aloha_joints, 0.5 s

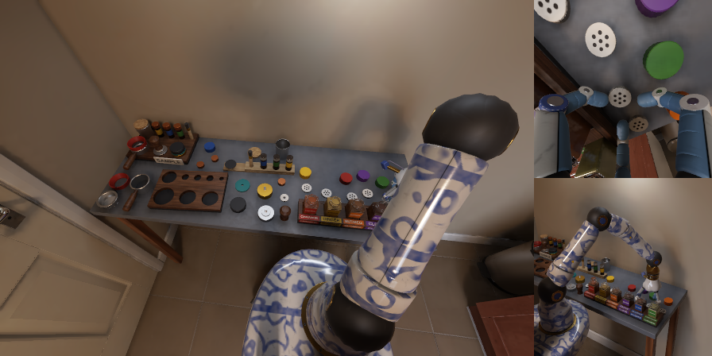R joints 20 36 -16 102 14 43 19, 457 -253 851, 1 0 -100, 46 -89 0, 44, tips 0 -30 133, 26 15 133, -26 15 132. Torso joints 504. Base. Camera 12 159 1519, 58 7 -81, 11 -99 0
[0.356, 0.637, -0.278, 1.786, 0.247, 0.747, 0.323, 0.31, 0.000, -0.030, 0.133, 0.026, 0.015, 0.133, -0.026, 0.015, 0.132, 0.504, 0.000, 0.000, 0.000]

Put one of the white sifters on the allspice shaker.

[0.358, 0.645, -0.274, 1.795, 0.252, 0.730, 0.319, 0.31, 0.000, -0.030, 0.133, 0.026, 0.015, 0.132, -0.026, 0.015, 0.132, 0.504, 0.000, 0.000, 0.000]
